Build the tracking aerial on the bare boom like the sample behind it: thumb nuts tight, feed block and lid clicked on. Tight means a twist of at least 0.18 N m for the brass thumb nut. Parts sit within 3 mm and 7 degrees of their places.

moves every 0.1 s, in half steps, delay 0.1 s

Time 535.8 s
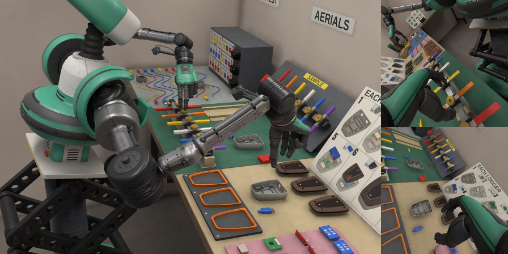C525 R560626478500600500560500580050t515514625i524579625m507580625r490541566l479540559e478615430 L495644607501600499479501598064t515493625i523414625m506414625r490460566l478460558e417596667

L466496588500426500500l501501501e383512504
L465498585500426500500
L465498585499426502500
L465496587501426503500
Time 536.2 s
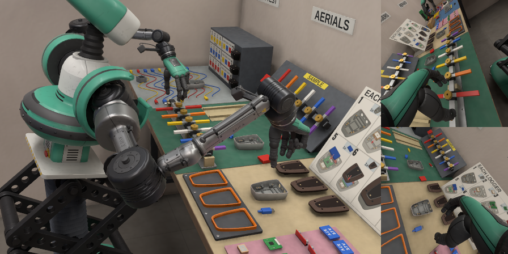C525 R560626478500600500560500580050t515514625i524579625m507580625r490541566l479540559e478615430 L487643626501600499431501572064t515493625i523414625m506414625r490460566l479461560e392599669

L465498587501426503500
L465500585502426501500
L465500585502426501500
L465500585500426500500
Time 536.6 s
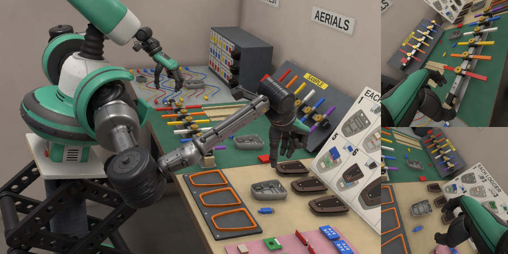C525 R560626478500600500560500580050t515514625i524579625m507580625r490541566l479540559e478615430 L480643644501600500403501526064t515493625i523414625m506414625r490460566l479461560e374605664

L466502588499426502500
L466502588501426503500
L466502588501426503500
L465504585501426503500
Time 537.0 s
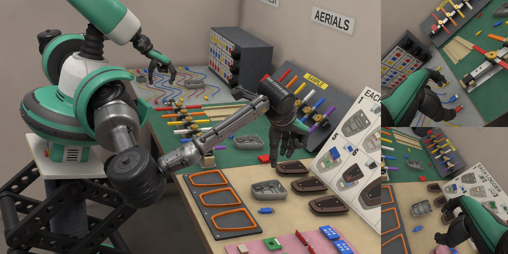C525 R560626478500600500560500580050t515514625i524579625m507580625r490541566l479540559e478615430 L473643663500600500404500471064t515493625i523414625m506414625r490460566l479461560e365609660

L467504586502424501500
L466504588502424501500e507502503
L466506588499426502500e517500506
L467506586499426502500
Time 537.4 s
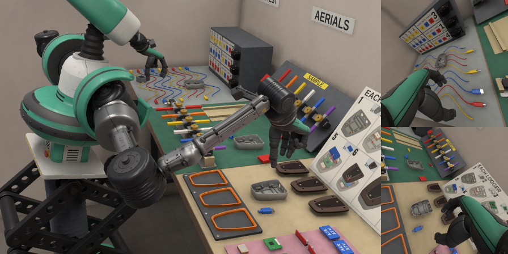C525 R560626478501600500560500580050t515514625i524579625m507580625r490541566l479540559e478615430 L465644682501600500434500425064t515493625i523414625m506414625r490460566l479461560e364609659

L467506586501426503500
L465508585501426503500
L467510586501426503500
L467512586499424502500
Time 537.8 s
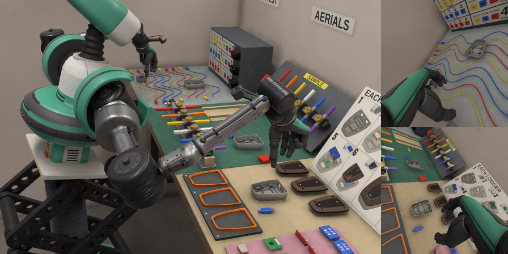C525 R560626478501600500560500580050t515514625i524579625m507580625r490541566l479540559e478615430 L458646700501600499482499402064t515493625i523414625m506414625r490460566l479461560e369608662

L467514586499424502500e551482524
L467516586501426503500e556480521
L468516584501430503500e561480521
L471526577499446502500
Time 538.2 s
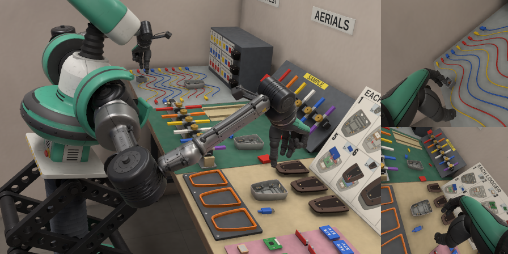C525 R560626479501600500560500580050t515514625i524579625m507580625r490541566l479540559e478615430 L451649719501600499536499407064t515493625i523414625m506414625r490460566l479461560e379605666

L478528564500464500500
L484530541502482501500
L493528519
L499516504
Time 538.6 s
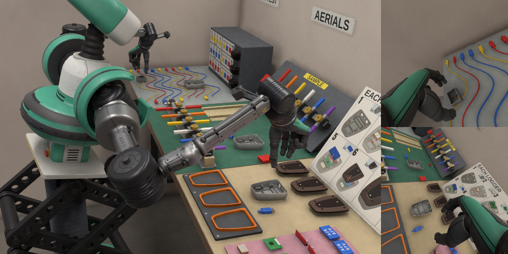C525 R560626479500600500560500580050t515514625i524579625m507580625r490541566l479540559e478615430 L446655732501600499562499422064t515493625i523414625m506414625r490460566l479461560e387604668

hold
L503500499
L500500500
L500502500t500498500i500503500m500503500
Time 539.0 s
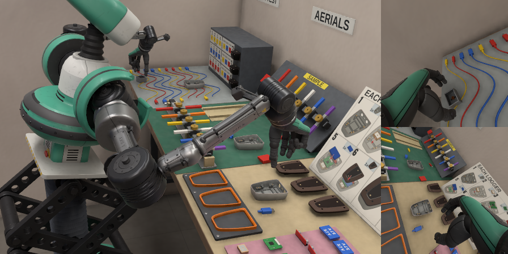C525 R560626478500600500560500580050t515514625i524579625m507580625r490541566l479540559e478615430 L445657733501600500562499422064t515493625i523414625m506414625r490460566l479461560e387604668

L500510500500498500500t500496500i500505500m500505500
L500520500i500505500m500505500
L500526500500498500500t500497500i500505500m500505500
L500528500t500496500i500505500m500505500
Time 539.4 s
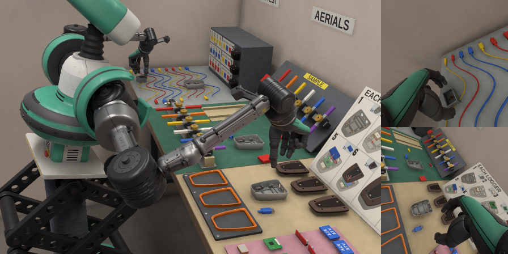C525 R560626478500600500560500580050t515514625i524579625m507580625r490541566l479540559e478615430 L445660733501600500563499422056t515490625i523419625m506418626r490460566l479461560e388604668

L500524500i500505500m500505500
L501516498t500496500i500505500m500505500
L501510498t500496500i500505500m500505500
L500506500t500496500i500505500m500505500
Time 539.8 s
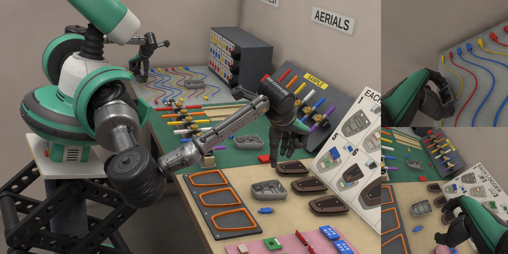C525 R560626479500600500560500580050t515514625i524579625m507580625r490541566l479540559e478615430 L445664733501600500563499422045t515486625i523425625m506425626r490460566l479461560e388605668

Lt500495500i500505500m500505500
Lt500495500i500505500m500505500
Lt500499500i500505500m500506500
Lt500494499i500502500m500503499l500500499
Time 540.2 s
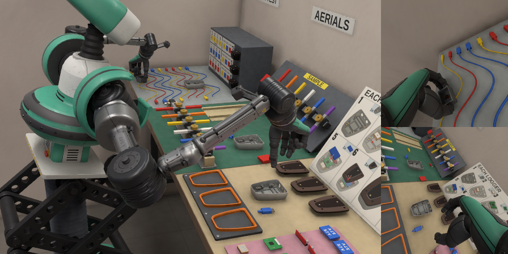C525 R560626479500600500560500580050t515514625i524579625m507580625r490541566l479540559e478615430 L445665733501600500563499422037t515482625i523430626m506430626r490460566l479461560e389605668

Lt501483496i499505498m500506497r500500498l500500498
Lt502473493i499509497m500509496r500500497l501500497
L500496500t502473493i499512497m500512496r500500497
L501480498i499514497m499514495r500500497l501499497
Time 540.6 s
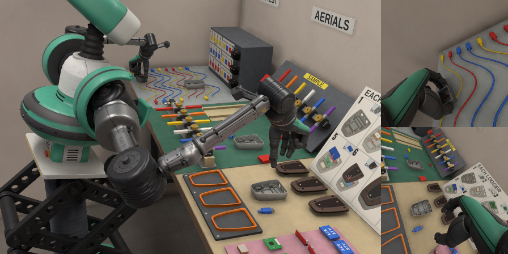C525 R560626479500600500560500580050t515514625i524579625m507580625r490541566l479540559e478615430 L445665733501600499563499422034t516480624i523430625m506430625r490460564l479461558e389605668

L502462494500502500500m499514495r500500497
L513452471500512500500t502474493r500500497l500500498
L525454445500524500500r500500497l500500498
L534460423500540500500
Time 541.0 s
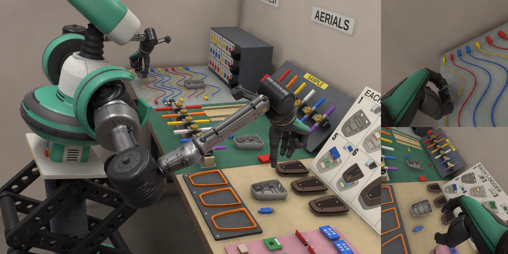C525 R560626479500600500560500580050t515514625i524579625m507580625r490541566l479540559e478615430 L447657729501600500558499419034t516480624i524431625m506431625r490460560l479461555e387605668

L539470410499554502500r500499497l500499498
L543478405500560500500
L545484404498562499500
L546486402498562499500r499499499l500499499
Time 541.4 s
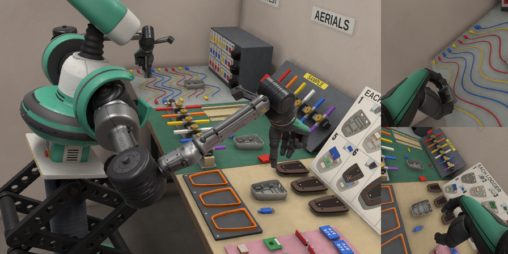C525 R560626478500600500560500580050t515514625i524579625m507580625r490541566l479540559e478615430 L456651710500600500523500403034t516480624i524431625m506431625r490459557l479460552e379606666

L544488401497562501500
L543490403498562499500
L545492404498562499500r500499499l500499499
L546492402498562499500
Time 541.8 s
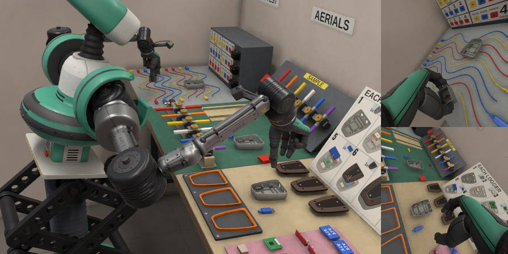C525 R560626478500600500560500580050t515514625i524579625m507580625r490541566l479540559e478615430 L465649689500600500478500402034t516480624i524431625m506431625r490458557l478459552e374606664

L546494402498562499500
L546494402498562499500
L546496402500562500500
L543496403500562500500
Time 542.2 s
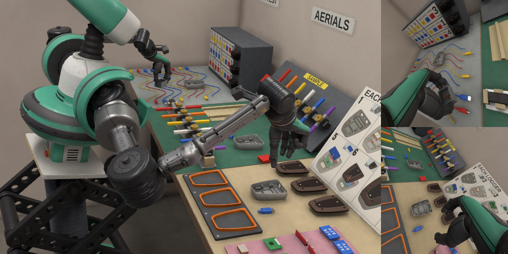C525 R560626478500600500560500580050t515514625i524579625m507580625r490541566l479540559e478615430 L475647668500600500437500422034t516480624i524431625m506431625r490458556l478458551e374606664

L543498403498562499500e528486511
L545500404498560499500e535482514
L545500406498556499500e544480515
L538506418498542499500
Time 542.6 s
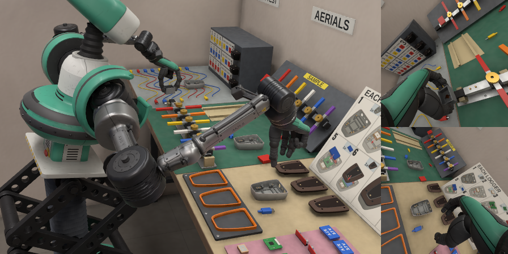C525 R560626478501600500560500580050t515514625i524579625m507580625r490541566l479540559e478614430 L484647647500600501410500457034t516480624i524431625m506431625r490458556l478458551e380603666

L531506435498524499500
L519512460498510499500
L506516483
hold
